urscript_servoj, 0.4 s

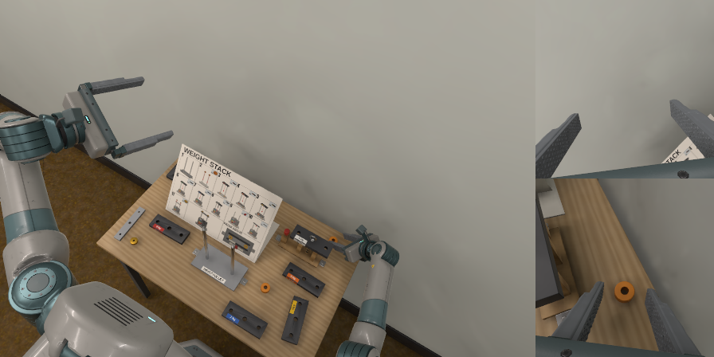R joints 43 25 -31 61 -112 68 -54, 777 -223 798, 31 54 -79, 87 -49 0, 60. L joints 84 61 -16 144 -101 98 29, 481 292 1435, 92 -26 -29, -37 -83 -42, 128. Torso joints 767. Base. Camera 81 -188 2047, 52 22 -83, 51 -85 9
servoj([0.7523, 0.4436, -0.5400, 1.0616, -1.9471, 1.1934, -0.9495]) # right
rq_move(136) # right
servoj([1.4703, 1.0678, -0.2754, 2.5159, -1.7627, 1.7140, 0.5016]) # left
rq_move(0) # left
set_torso([0.767])
set_base([0.000, 0.000, 0.0000])

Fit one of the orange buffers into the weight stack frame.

servoj([0.7680, 0.3563, -0.5444, 0.9114, -1.9713, 1.1258, -1.0286]) # right
servoj([1.4733, 1.0666, -0.2765, 2.5160, -1.7618, 1.7158, 0.5027]) # left
set_base([0.000, 0.000, -0.0002])
